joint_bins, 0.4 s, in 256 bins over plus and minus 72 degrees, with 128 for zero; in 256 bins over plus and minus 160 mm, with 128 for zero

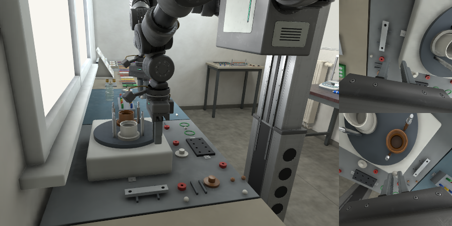R joints 92 12 -112 106 -68 -4 -45, 457 -95 205, 0 0 -100, 74 -68 0, 13. L joints 89 25 -121 109 -60 -11 -7, 447 198 154, 0 0 -100, 3 -100 0, 29. Torso joints 894. Base. Camera 554 829 454, -21 -92 -33, -98 21 4

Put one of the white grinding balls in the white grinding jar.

128 108 131 101 126 138 122 21 114 144 123 129 138 113 110 68 128 128 128 128
